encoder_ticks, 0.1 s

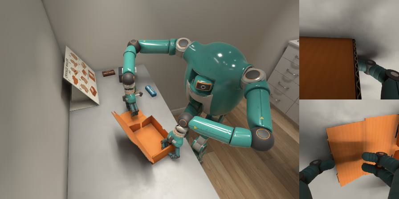R joints 82 69 -72 103 89 -67 -28, 503 -211 27, 11 19 -98, 16 97 21, 47, tips 0 -34 130, 12 30 130, -12 30 131. L joints 81 55 -72 109 58 -75 -21, 518 132 3, 36 -4 -93, 11 99 0, 5, tips 0 13 127, 12 -9 126, -12 -8 128. Torso joints 454. Base. Camera 906 429 831, -48 -56 -68, -77 64 2
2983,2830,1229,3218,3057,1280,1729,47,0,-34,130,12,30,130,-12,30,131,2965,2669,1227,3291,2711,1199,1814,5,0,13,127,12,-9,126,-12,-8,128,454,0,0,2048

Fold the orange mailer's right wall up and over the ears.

2992,2820,1234,3218,3063,1279,1736,31,0,-18,125,12,30,131,-12,30,131,2957,2663,1218,3283,2700,1207,1813,0,0,3,123,12,-5,127,-12,-2,126,453,0,0,2048
